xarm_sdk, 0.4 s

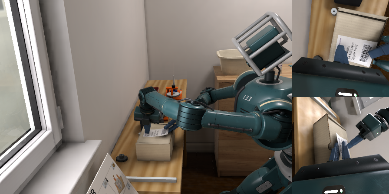R 448 -17 901, 71 63 -31, 39 0 92, 10. L 541 -7 898, 12 -35 -93, -99 3 -14, 0. Base. Camera 324 1243 1484, 16 -93 -32, -99 -14 -7
right.set_servo_cartesian([448.2, -16.8, 901.2, 108.4, -14.3, 127.0])
right.set_gripper_position(79)
left.set_servo_cartesian([540.7, -7.2, 898.3, -171.4, -20.0, -94.7])
left.set_gripper_position(0)
base.move(0.0, 0.0, 0.0)

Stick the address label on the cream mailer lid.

right.set_servo_cartesian([434.9, -22.6, 904.0, 108.4, -14.4, 126.9])
left.set_servo_cartesian([540.8, -7.2, 890.9, -171.9, -19.8, -94.6])
base.move(0.0, -0.1, 0.0)
